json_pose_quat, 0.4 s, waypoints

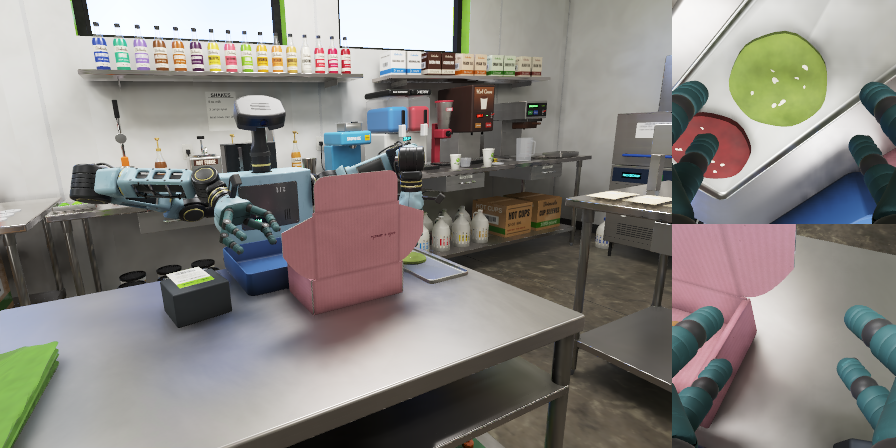R 522 -152 166, 83 29 -47, 33 -94 0, 70, tips 19 -43 131, 19 43 131, -19 43 131, -19 -43 131. L 455 309 78, -1 0 -100, 70 -71 0, 88, tips 19 52 131, 19 -52 131, -19 -52 131, -19 52 131. Base. Camera 1343 -354 390, -88 42 -24, 44 90 -5
{"right": {"position": [0.522, -0.152, 0.166], "rotation": [0.086, -0.846, -0.146, -0.506], "gripper": 0.070, "thumb": [0.019, -0.043, 0.131], "index": [0.019, 0.043, 0.131], "middle": [-0.019, 0.043, 0.131], "ring": [-0.019, -0.043, 0.131]}, "left": {"position": [0.455, 0.309, 0.078], "rotation": [0.001, -0.926, -0.379, 0.002], "gripper": 0.088, "thumb": [0.019, 0.052, 0.131], "index": [0.019, -0.052, 0.131], "middle": [-0.019, -0.052, 0.131], "ring": [-0.019, 0.052, 0.131]}, "base": [0.000, 0.000, 0.000]}

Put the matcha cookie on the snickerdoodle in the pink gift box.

{"right": {"position": [0.522, -0.152, 0.165], "gripper": 0.069}, "left": {"position": [0.452, 0.311, 0.018], "rotation": [0.002, -0.925, -0.379, 0.003], "middle": [-0.019, -0.051, 0.131]}}
